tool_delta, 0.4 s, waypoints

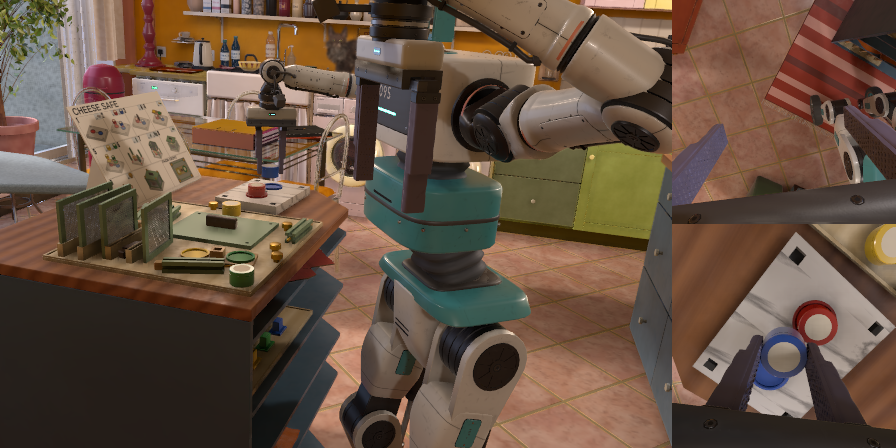R -158 401 1637, 0 100 -1, -98 0 -20, 46. L 69 185 706, 0 100 0, -35 0 94, 128. Base. Camera 1356, 2 32 95, 100 -5 0

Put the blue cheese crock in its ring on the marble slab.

R444489521500499500491 L501501501 B500500500
